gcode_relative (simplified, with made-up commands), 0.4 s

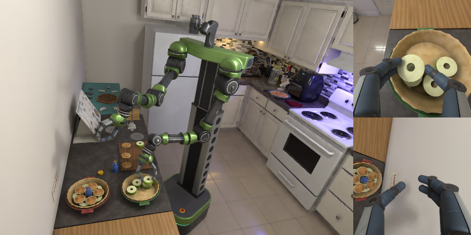R 865 49 1281, 88 1 -48, 48 -6 87, 26, tips 0 -22 145, 12 21 147, -12 21 146. L 627 151 945, 26 58 -77, 84 -53 -12, 48, tips 0 33 145, 12 -29 146, -12 -35 147. Camera 1327 875 1916, -68 -56 -47, -68 72 13

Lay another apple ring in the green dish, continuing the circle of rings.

T1 G91 G1 X0.2 Y0.3 Z-0.1 A0.0 B0.0 C0.0 S26.8
T2 G91 G1 X17.4 Y25.3 Z-16.8 A0.0 B-0.2 C4.0 S33.3
